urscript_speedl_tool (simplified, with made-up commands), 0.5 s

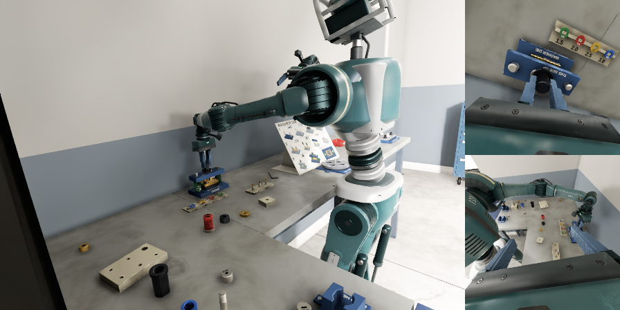R 265 -5 1219, -62 44 -65, -76 -11 64, 110. L -150 331 1170, 0 100 0, -62 0 -79, 25. Base. Camera 461, -2 24 97, 100 8 0

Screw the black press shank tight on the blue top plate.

right: speedl(in_tool([0.000, 0.000, 0.000, 0.00, 0.00, 0.00]), a=5)
right: rq_move(0)
left: speedl(in_tool([-0.001, 0.000, 0.000, 0.00, 0.00, 0.66]), a=5)
left: rq_move(255)
set_base([0.000, 0.000, 0.000])
